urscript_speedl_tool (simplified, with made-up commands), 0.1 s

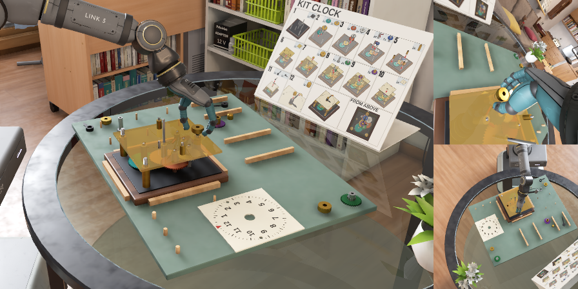R -28 550 1051, -1 100 0, 93 1 -37, 33, tips 12 16 104, 20 62 105, 5 62 105. Base. Camera 649, 1 49 87, 100 -3 0

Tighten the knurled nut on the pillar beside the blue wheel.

speedl(in_tool([0.004, -0.002, 0.000, -0.03, 0.01, -1.80]), a=5)
rq_move(150)
set_thumb([0.000, 0.000, 0.000])
set_index([0.000, 0.000, 0.000])
set_middle([0.000, 0.000, 0.000])
set_base([0.000, 0.000, 0.00])
